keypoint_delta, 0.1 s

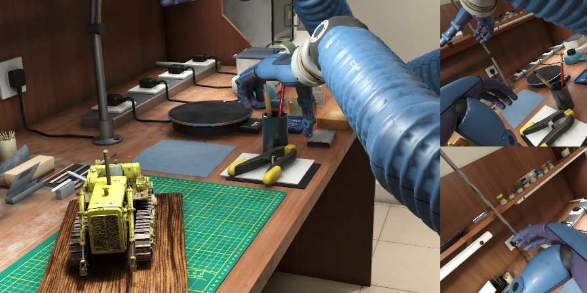R -95 106 1124, -95 20 -23, -24 0 97, 116, tips 15 -27 139, 23 111 142, 6 111 142, -11 111 137. L 93 308 1030, -4 87 49, 71 37 -60, 96, tips 15 15 142, 23 -96 142, 6 -97 142, -11 -97 138. Camera 442, -1 33 94, 100 4 0

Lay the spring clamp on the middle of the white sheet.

R500500500500499500500499500 L509493476493495522500487509t500500499i500500500m500500500r500501500
